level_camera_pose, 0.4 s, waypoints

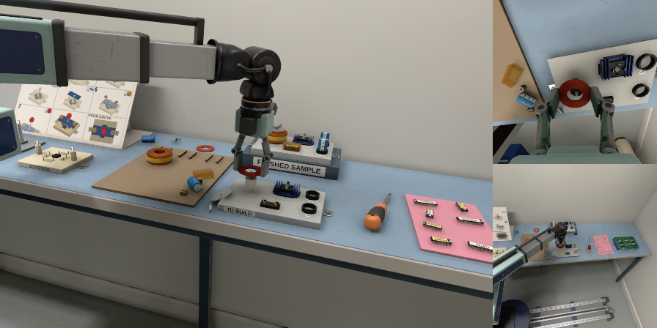R 29 313 748, -1 100 2, 92 1 -40, 53. Base. Camera 388, 2 38 93, 100 -6 0
R507578437499600502592501460053 B500500500

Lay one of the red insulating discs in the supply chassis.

R508580436499600500591501458052
